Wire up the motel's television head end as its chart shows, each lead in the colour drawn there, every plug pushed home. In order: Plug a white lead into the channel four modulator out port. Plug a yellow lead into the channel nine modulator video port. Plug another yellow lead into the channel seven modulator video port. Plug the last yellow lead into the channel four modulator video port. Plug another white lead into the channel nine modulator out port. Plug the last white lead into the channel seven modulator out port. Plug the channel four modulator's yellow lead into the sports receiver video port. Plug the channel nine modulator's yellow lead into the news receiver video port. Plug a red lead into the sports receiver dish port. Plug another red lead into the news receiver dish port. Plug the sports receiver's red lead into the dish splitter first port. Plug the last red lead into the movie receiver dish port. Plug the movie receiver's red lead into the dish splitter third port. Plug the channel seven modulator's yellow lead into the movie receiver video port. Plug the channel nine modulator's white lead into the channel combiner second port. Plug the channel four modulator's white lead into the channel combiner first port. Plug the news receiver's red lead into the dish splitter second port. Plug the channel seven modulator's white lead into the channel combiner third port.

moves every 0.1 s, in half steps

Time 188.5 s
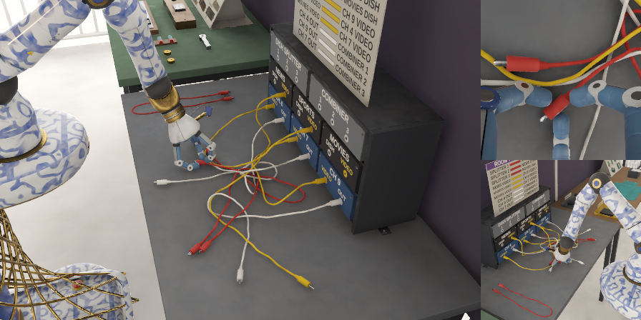C538 R474700510545587480503476403022t500482633i516509633m483510633e427574492

Rt500504500i495498500m504497500
Ri495498500m504497500
Rt500504500i496497500m504497500
Rt500504500i501500500m504497500
Rt500502500m501500500
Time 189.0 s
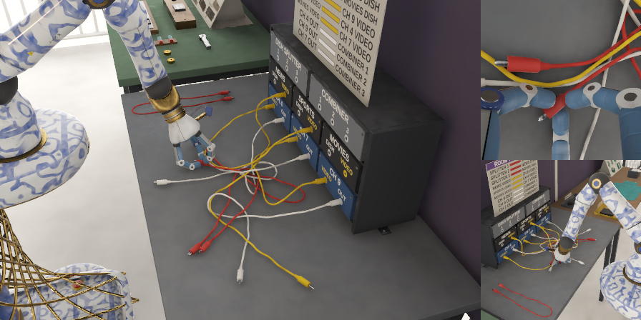C538 R474701510545587479503475403013t500485633i512507633m488507633e428574492

Rt500502498i495497497m504498497
R500504497t500503497i492496496m506496496
Rt500504498m506496496
Rt500503498i495497497m504497497
Ri494497497
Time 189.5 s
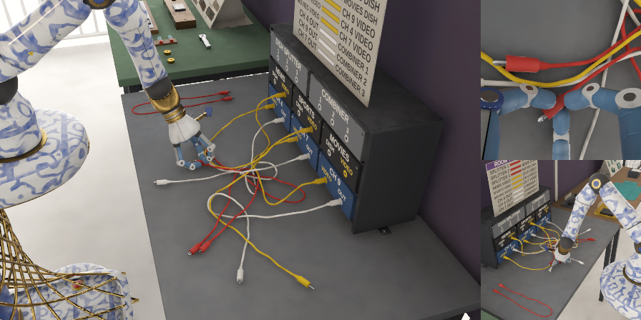C538 R474701510545587479503475403011t500485632i511506632m489507632e428574492

R499506498t500504498m505496496
Ri493496497m506496496
Rt500505497i492496496m507496495
R499496498
R496484498t500506497i491495495m508495494
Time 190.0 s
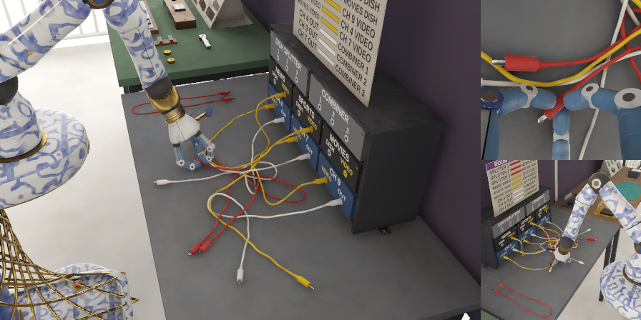C538 R474700510545587479503475403011t500485632i510506632m489507632e427574492

R497482500
R497490500t500505497i494497496m507496495
R500498500
hold
hold
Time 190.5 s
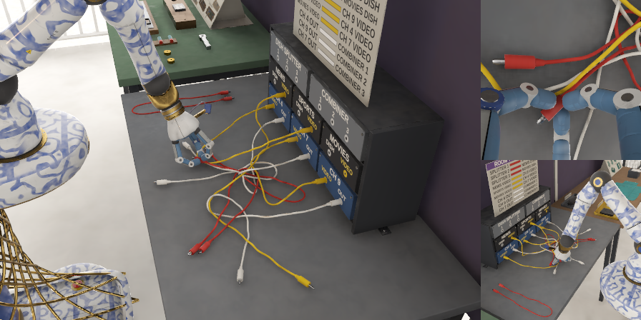C538 R473698510545587479503475403010t500486632i510505632m489507632e426572492

hold
hold
hold
R482482497500502500500
R461466496500506500500
R440474493500508500500i493497496m507495495e472470495
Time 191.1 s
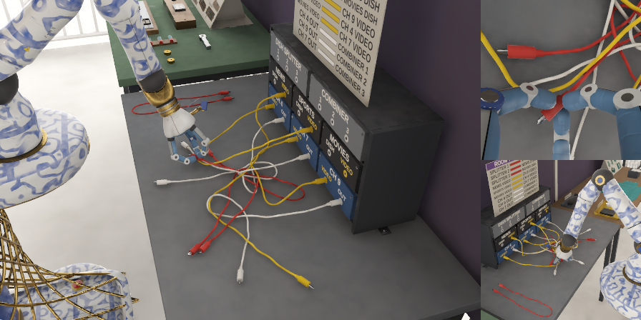C538 R469694509545587478501475403010t500486632i510505632m489507632e422568492

R431492492500508500500t500506497i492496495m508494494
R438512492498506501500t500506496i492495494m509494493
R452528496498504501500t500507496i491495494
R473532496t500506497i493496495m508495495
R487528497t500503498i495498497m505497497
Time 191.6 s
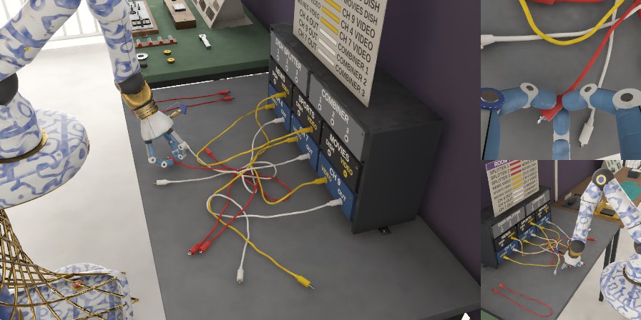C538 R455698507544587476497475403010t500486632i509505632m489507632e423569493

R494516499t500501499i498499499m502499499
R498506501t500499500i501500500m499500500
Rt500498500i501501500m499501500
Rt500498500i502501500m498501500
Rt500497500i503502500m497501500
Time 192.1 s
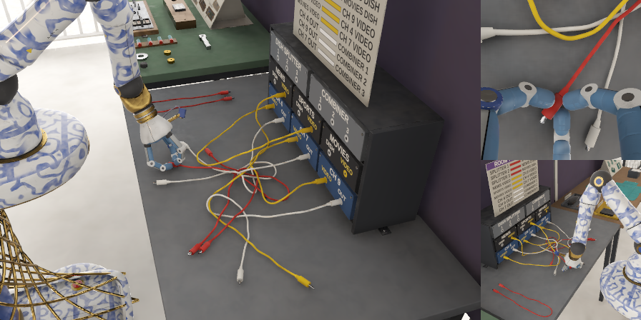C538 R455700507544587476497475403013t500484633i510505632m488508633e424571493

Rt500495500i507504500m495503500
Rt500495500i508505501m494503500
Rm495502500
hold
hold
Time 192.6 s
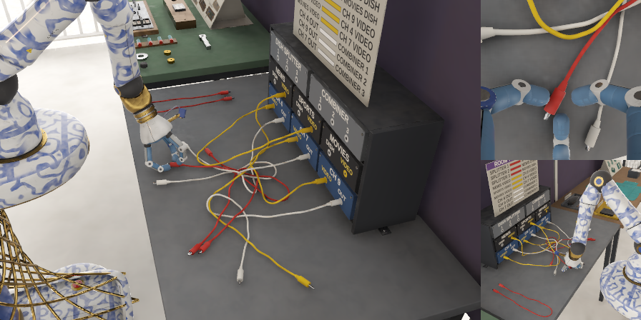C538 R455700507544587476497475403028t500478633i519511633m481511633e424570493

hold
R500498500
R498484501
R494470502
R484460508498502494500
R472456513495502491500
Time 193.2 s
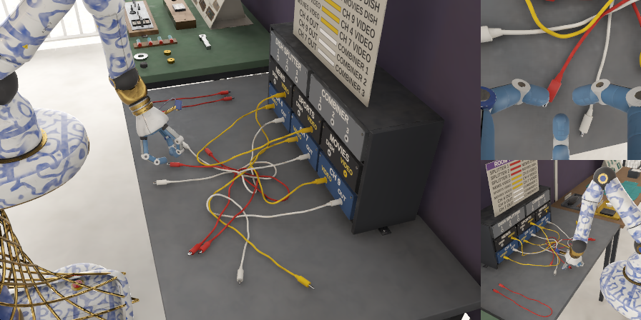C538 R452693508546585475495474404028t500478633i519511633m481511633e420566494

R469462513
R472474513499500498500
R484486506
hold
R500500500
hold
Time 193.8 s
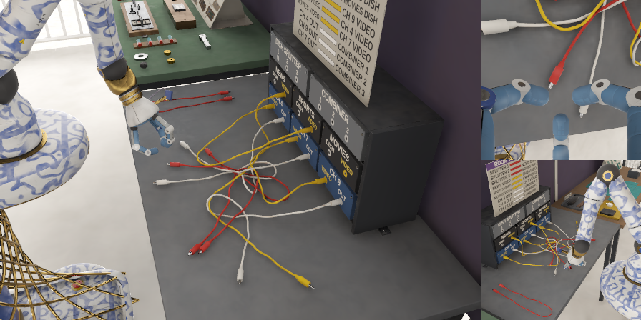C538 R447688510547584474495473404028t500478633i519511633m481511633e414561497

R501498502498498501500
R501490502495490504500
R501482502491478508500
R504474502485468510500
R507468502479458512500e470476489
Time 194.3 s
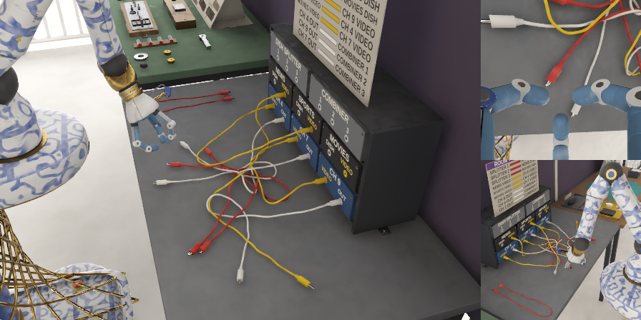C538 R448685511547585475511466407028t500478633i519511633m481511633e410557496

R510464502473448515500
R514464501470442514500
R522466505471434509500
R527468504474428506500
R533476502481430505500
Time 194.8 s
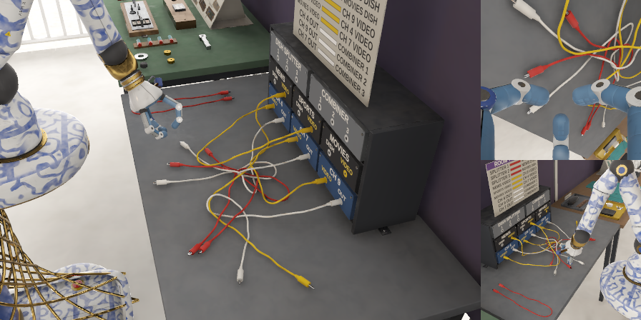C538 R453675512552583481561448440028t500478633i519511633m481511633e400551493

R537484500491434505500
R540492501504440507500
R540496498512442514500
R539500496518446519500
R539504496521448522500
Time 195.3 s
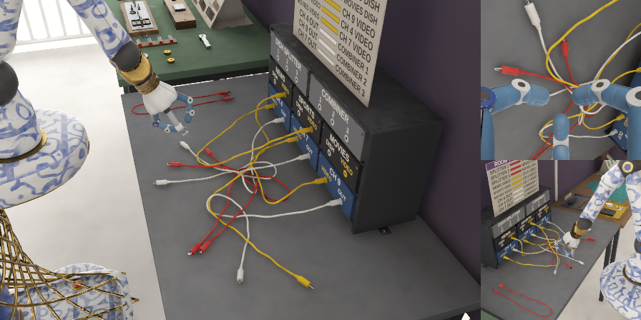C538 R463673513546588512588456482028t500478633i519511633m481511633e397549484

R540508498522446523500
R541512499522446526500
R539516496518444524500
R536520499515440521500
R536526499514438514500
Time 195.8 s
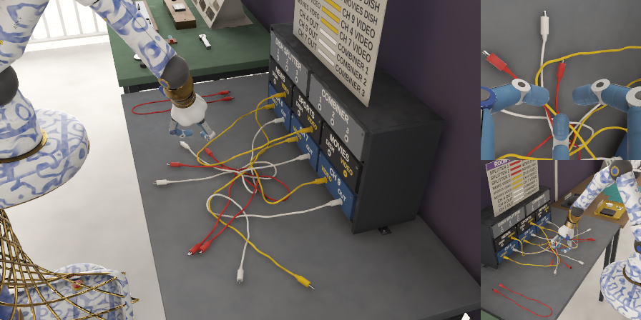C538 R472677514511590543594476526028t500478633i519511633m481511633e413560479

R534530500512436508500
R528532503511440504500e566572492
R525534505511446501500
R521534506510452499500
R518534503507462499500
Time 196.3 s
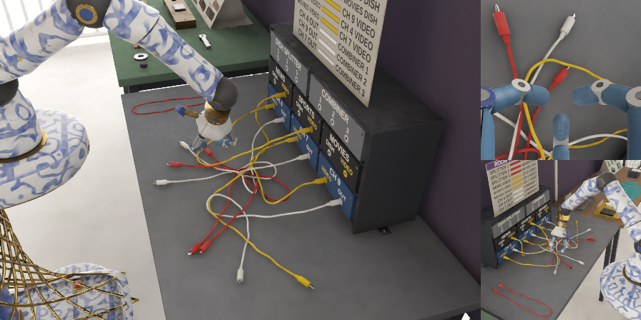C538 R479685514481585549568475569028t500478633i519511633m481511633e430579476

R514532504504476499500
R511530507502490499500
R505518503502498499500
R501506502
hold
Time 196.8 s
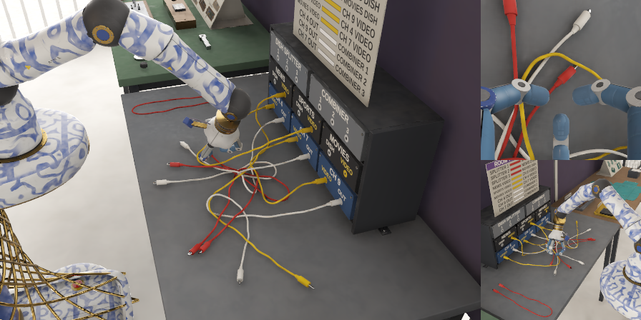C538 R481691515476584549559473576028t500478633i519511633m481511633e435587476

R500500500
R498500501
R493506511497498500500
R488514523496494498500
R486522530496494498500
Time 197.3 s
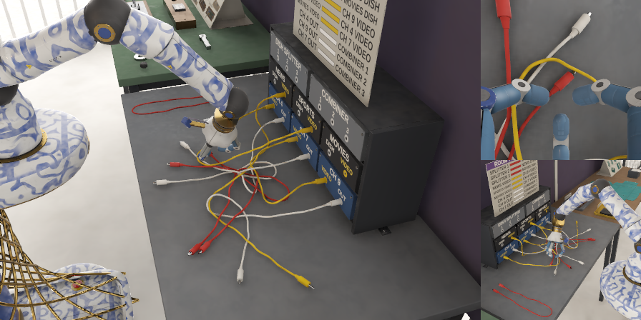C538 R479693518475585547557474578028t500478633i519511633m481511633e435587477

R484526531496494498500
R486528524497496497500
R492526515499498498500
R496522508
R498516504
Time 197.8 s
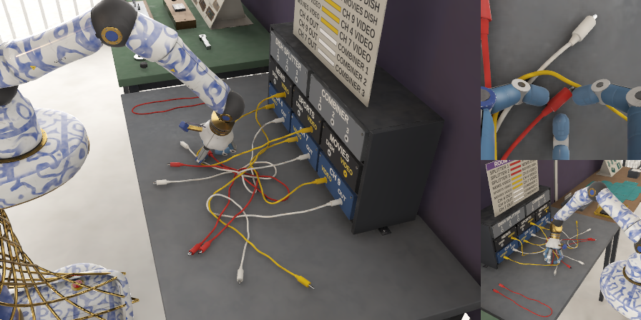C538 R477700523475586545555475580028t500478632i519511633m481511633e437590481

R498508501
Rt500503501i497498500m503498500
R498508501t500506501i495497500m504497500
R500508503502500499500m504497500
Rt500505500i495497500m504497500
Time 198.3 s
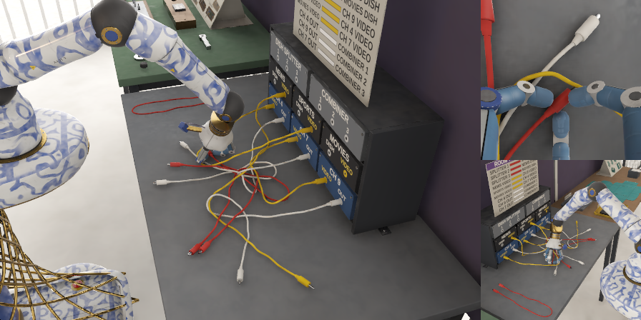C538 R477700523475586544555475580019t500483633i515508633m485509633e437590481

R501506504t500504500i495497500m504497500
Rt500504500i499500500m504498500
Rt500504500m505497500
Rt500501499i496498498m503498498
Rt500503498i493497497m505497496
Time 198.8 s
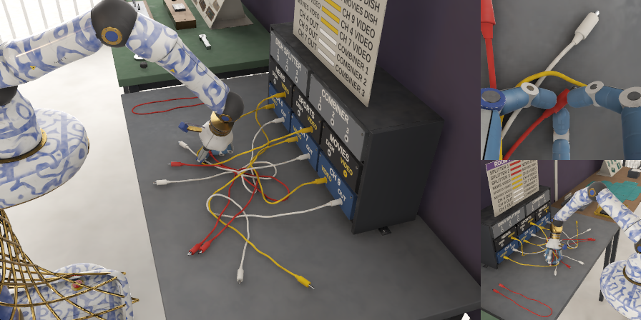C538 R477700523475586544555475580013t500486633i514507632m488507633e437590481

R501506502i493496497
hold
R501508502t500504498i494497498m506496496
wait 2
R500506500
R500494500504500502500t500505497i496498499m507496495
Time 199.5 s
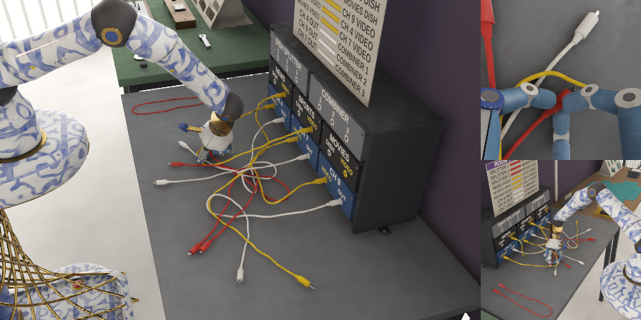C538 R477700523475586545555475580010t500486632i509505629m488507633e437590481

R503480500505500503500i495498499m507495495
R504460499500508500500t500506496i495497498m508494494
R506450501492516496500t500505497i497498499m507495495
R503468500492512496500
R500488500
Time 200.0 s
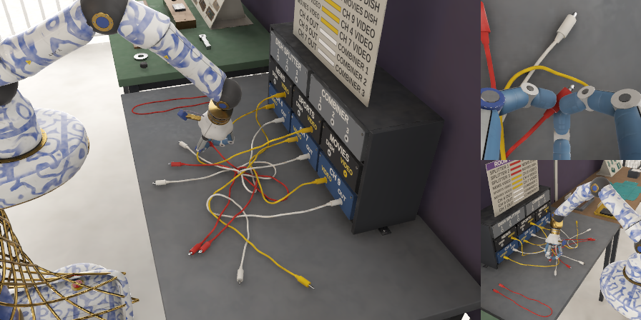C538 R478692523479587544561476576008t500486633i507504629m489508633e433583482

R502498499
hold
hold
hold
hold
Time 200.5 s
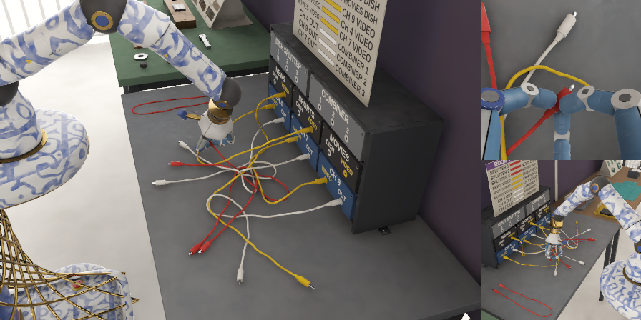C538 R478692523479587544561476576008t500486633i507503629m489508633e433583482

R506476501487520497500
R512452498476542496500
R512442498473554496500t500506496
R517444496475560498500i497499499m508494494
R519446495481566495500t500507495i496498498m509493492
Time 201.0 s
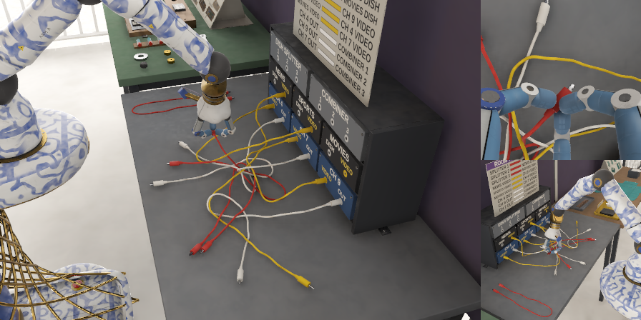C538 R481681522495594533585486551007t500486633i507503628m489508633e424569490

R522450495486568493500
R522454492494570490500t500509495m509491492
R525458489499570483500i499500503m507490493
R528460487501570476500
R531462487503568469500
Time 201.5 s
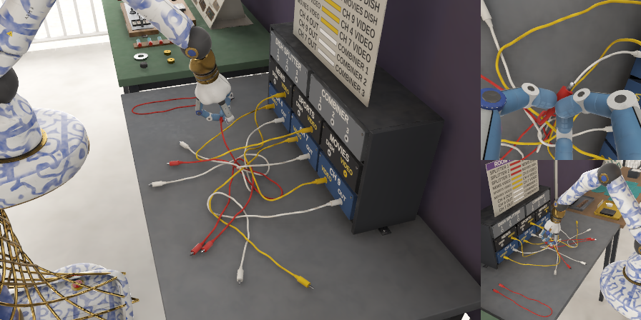C538 R489669519526594522596476489003t500486634i503501626m492509633e411558498

R535468486503564466500t500508494i501501503m506488492
R541474484503560463500
R549482490504552461500
R556490495505542462500
R564500501512532467500t500509493i502502504m506487491
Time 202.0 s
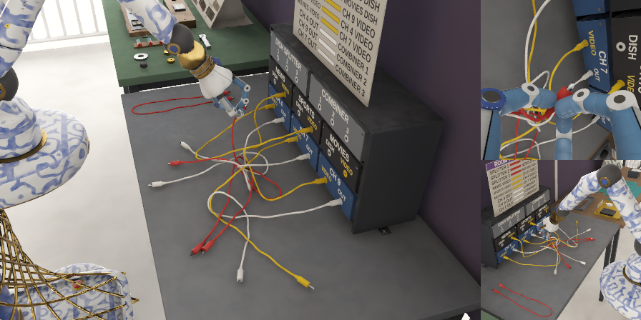C538 R502662516562579504566451442003t500486634i502501626m492509633e405557509

R570512506518520469500
R576522510526508475500
R577524514531496482500
R572522515531490484500i503503504m506487490
R562520516527490488500
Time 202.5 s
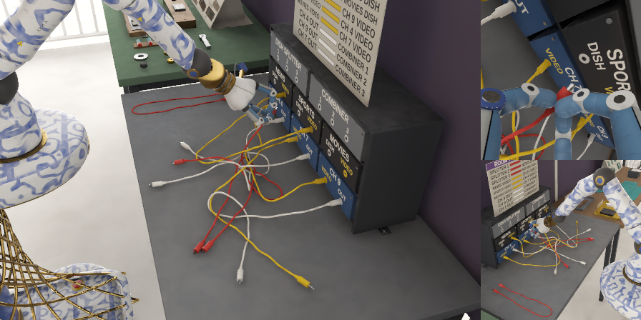C538 R522666519576563515551455427004t500486634i502501627m491508634e422568491

R549516511516492492500
R536512509507494496500
R518508506i505503506m506488492
R504504502502498499500t500508494m505489493
R500500500m505490493
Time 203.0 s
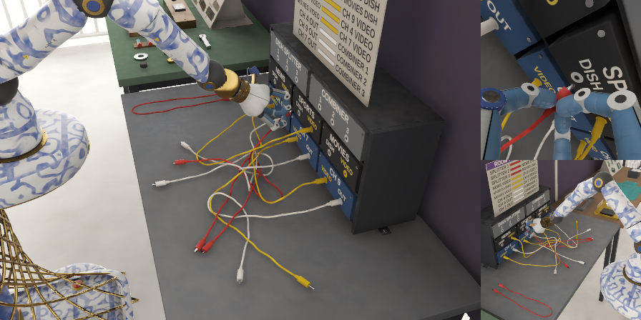C538 R530669521578559522553459425005t500486634i504502628m490508634e429575483

hold
Ri503502503
hold
Ri500500501
hold
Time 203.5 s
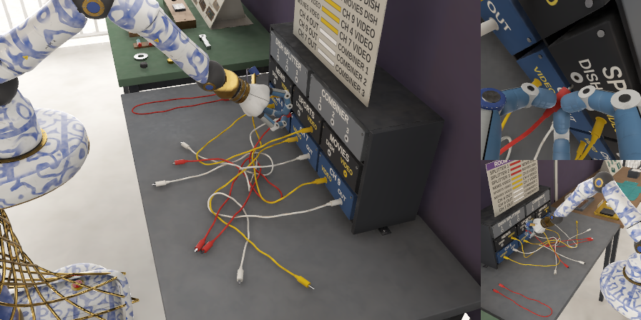C538 R530669521578559523553459425008t500486634i507505631m489507634e429576483

hold
Rt500507494i499499499m507492493
hold
hold
hold
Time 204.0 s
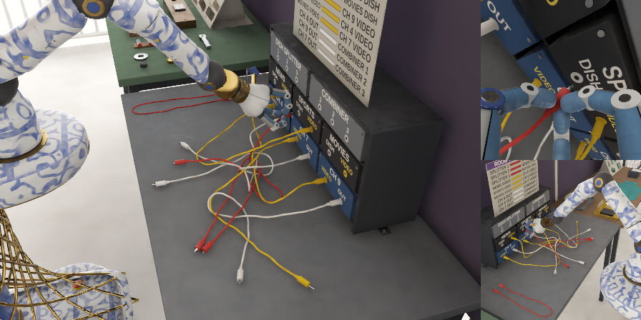C538 R530669521578559523553459425008t500486634i507504631m489507634e429576483

hold
hold
hold
R508500504
R515498506
R515500506t500508494i498498499m506492494
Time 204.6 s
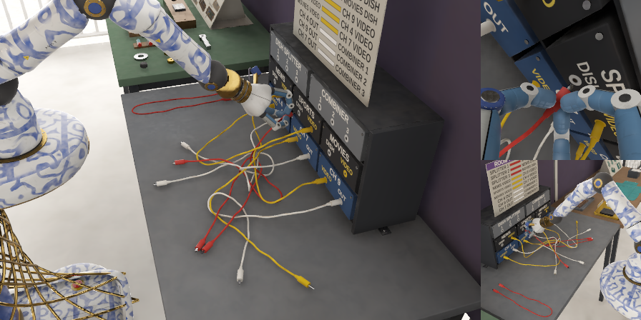C538 R532669522578559523553459425008t500486634i507504631m489507634e429576484

R513502503
R511504501
R507504499
R506504498
R506504498
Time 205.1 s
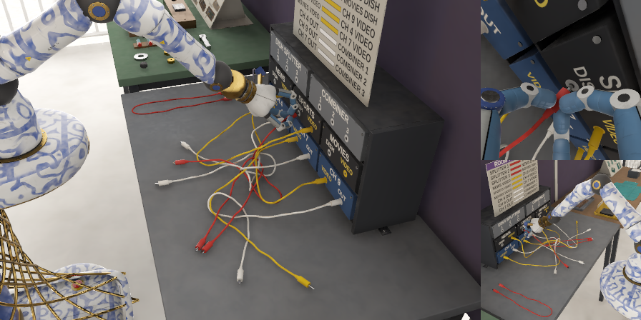C538 R534669522578559523553459425008t500486633i507503630m489507634e431578484

R506504498
R506504498
R506504498m507492493
R507504499500500497500t500509493i498499500m508491492
R506502501502500490500t500510493i497499500m509490492
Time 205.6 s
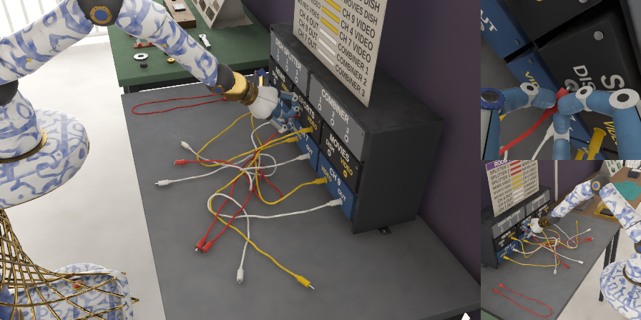C538 R535670521578558523553459425007t500486633i506502628m489507634e432580483

R501496502506500482500
R500492503508500478500i499500501
R498492504508500478500m509490491
R499492506508500478500
R501490504506500476500
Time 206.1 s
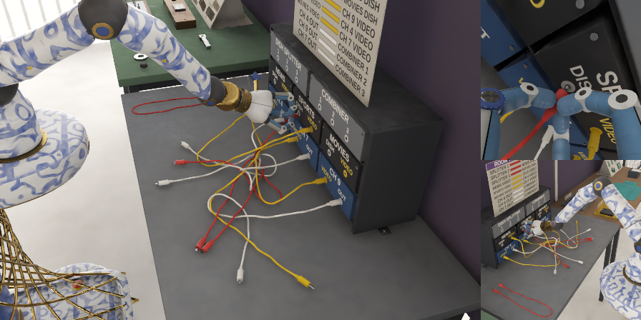C538 R535669522587542526545455423006t500486634i504502628m489507634e434584476

R501490504508500475500
R501490507508500478500
R504492505506500485500
R505494503
R508494504
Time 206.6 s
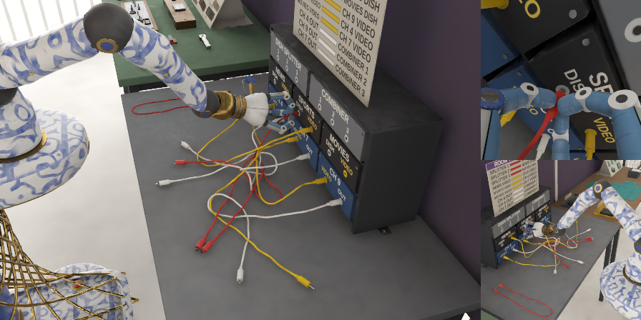C538 R535668523592528527538452421007t500486633i505503629m488507634e436589473

R508494504
R508496504
R510498502
hold
hold
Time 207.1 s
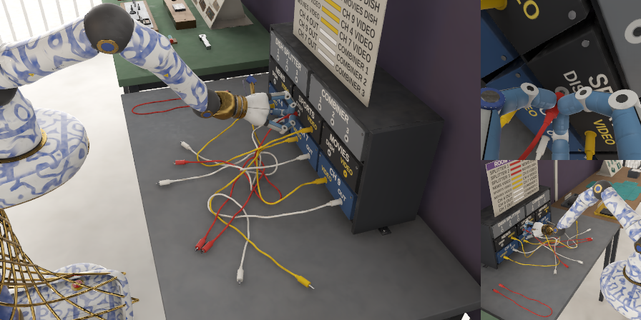C538 R536668523592528527538452421007t500486633i505503629m487507633e436590473

hold
R507494502t500510493i498498499m512490491
R504492502t500511492i497497498m513490490
R507492502
R508494504i496497497
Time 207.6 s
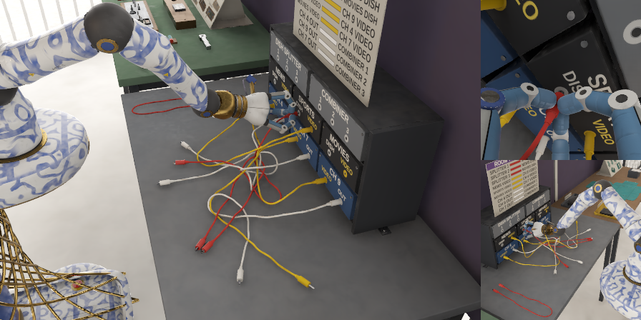C538 R536667523592528527538452421007t500486633i505502629m487507633e436589473

R511496504
R513498503
hold
hold
hold
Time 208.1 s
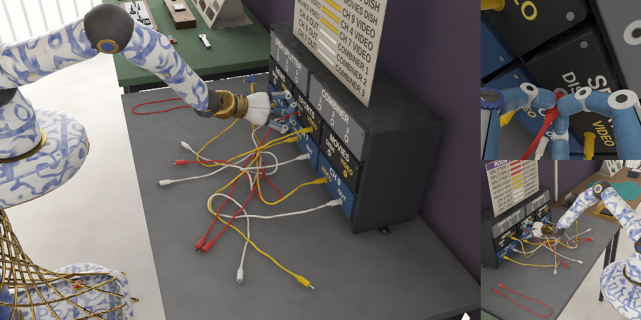C538 R536667523592528527538452421007t500486633i505502629m487507633e436590473

R506498501t500509495i498498499m510492493
R503498500t500503499i499499500m504497498
R496500498t500499500i501500500m499500500
R489504496i501501500m499501500
R486506496t500498500i502502500m498501500
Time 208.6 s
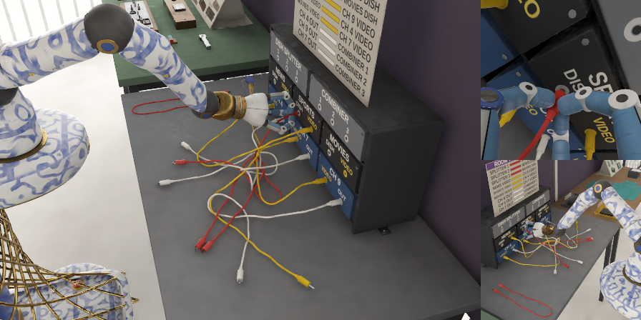C538 R535668522592527527538452421009t500484633i506503629m487508634e436589473

R485506497t500501500i500501500m500499500
R487506497t500498499i502501499m498500499
R493504498t500499499i501500499
Ri501500499
R499500498i504502501m500501500
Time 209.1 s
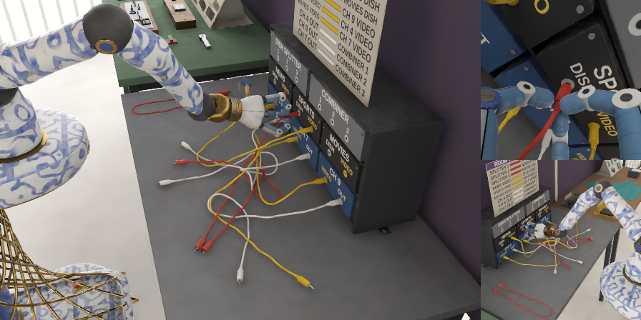C538 R532669522592527527538452421013t500483632i507504628m485508633e436589472

Rt500503500i502501504m503499499
Rt500505500i500500504m505498499
Rt500505500i499500503m505498500
Rt500505500i497498501m504498500
Rt500505500i501501500m504498500
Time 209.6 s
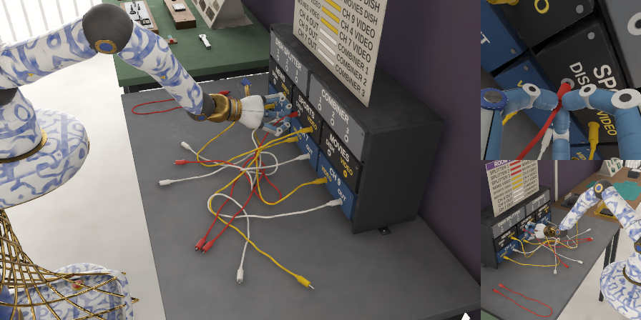C538 R532669522592527527538452421007t500488633i509505633m489506633e436589472

Rt500501499i498499498m502499498
Rt500504497i494497496m506496496
R503500500
Ri494497497
R504498502
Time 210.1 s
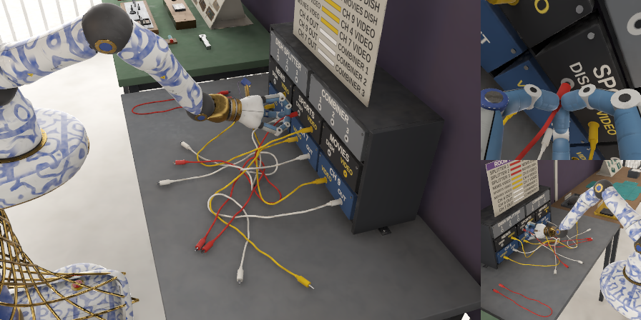C538 R532669522592527527538452421006t500489632i508504632m490506633e436589472

R507494502
R510494502
R514496504
R518498506
R519498507t500504499i494497496m507496496
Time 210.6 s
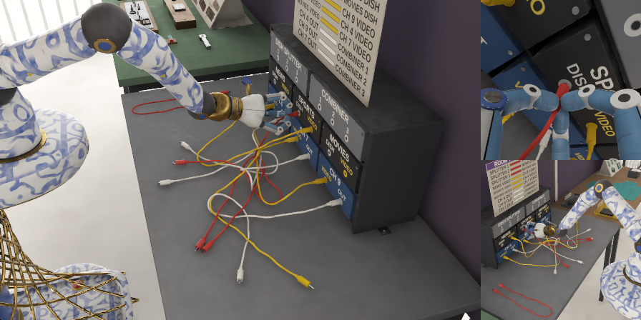C538 R533668522592528527538452421006t500489631i508504632m489506632e435589472

R522498508t500505499i493496496m508496496
R518500506t500505498i492496495m509495495
R518502506t500503499i495497497m506497497
R518506506
R514504504
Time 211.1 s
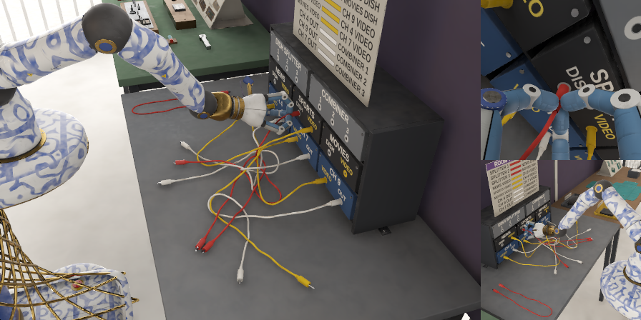C538 R534668522592528527538452421006t500488631i508504632m489506632e436590473

R511502504
R510502502
hold
hold
hold
Rt500503500i496498498m505498498
